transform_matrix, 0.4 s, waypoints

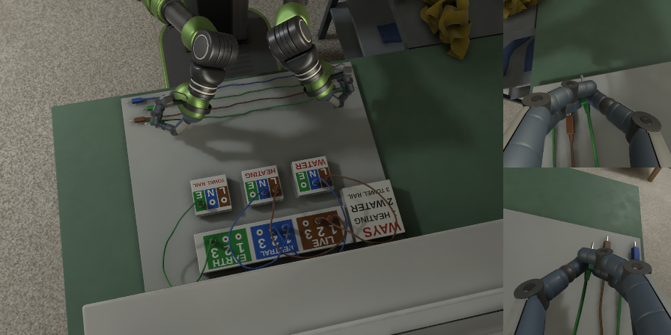R 487 -218 74, -2 -75 -66, -95 -19 24, 0, tips 0 -7 144, 12 -1 143, -12 12 147. L 488 249 74, -2 74 -67, 96 -18 -23, 0, tips 0 7 143, 12 1 142, -12 -12 146. Base. Camera 899 -114 992, -27 9 -96, 20 98 4
right matrix: 0.307 -0.952 -0.017 0.487 -0.636 -0.192 -0.747 -0.218 0.708 0.240 -0.664 0.074; gripper: 0.000; thumb: 0.000 -0.007 0.144; index: 0.012 -0.001 0.143; middle: -0.012 0.012 0.147
left matrix: 0.295 0.955 -0.022 0.488 0.643 -0.181 0.744 0.249 0.707 -0.234 -0.667 0.074; gripper: 0.000; thumb: 0.000 0.007 0.143; index: 0.012 0.001 0.142; middle: -0.012 -0.012 0.146
base: 0.000 0.000 0.000

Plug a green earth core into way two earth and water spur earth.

right matrix: -0.048 -0.999 0.022 0.530 -0.879 0.032 -0.476 -0.203 0.475 -0.043 -0.879 0.123; thumb: 0.000 0.005 0.138; index: 0.012 -0.005 0.141; middle: -0.012 -0.008 0.137
left matrix: -0.064 0.998 0.020 0.531 0.875 0.046 0.481 0.235 0.479 0.048 -0.877 0.123; thumb: 0.000 -0.004 0.138; index: 0.012 0.006 0.140; middle: -0.012 0.008 0.137
